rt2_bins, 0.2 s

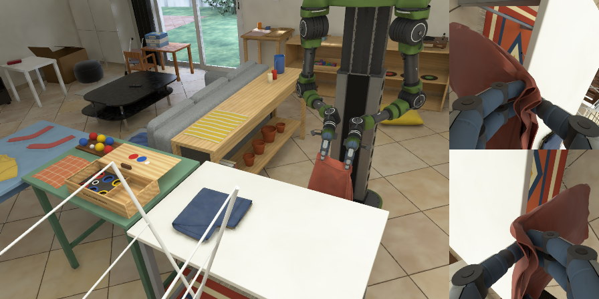R 465 -12 904, 62 4 -78, -76 -21 -61, 0, tips 0 -5 145, 12 10 148, -12 11 148. L 463 108 882, 67 3 -74, 72 18 67, 0, tips 0 7 145, 12 -8 147, -12 -7 148. Base. Camera 1862 410 1852, -69 -50 -52, -54 84 -9

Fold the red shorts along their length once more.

0 128 128 128 128 128 128 255 128 128 128 128 128 128 128 128 128 128 128 128 128 128 128 255 128 128 128 128 128 128 128 128 128 128 128 128
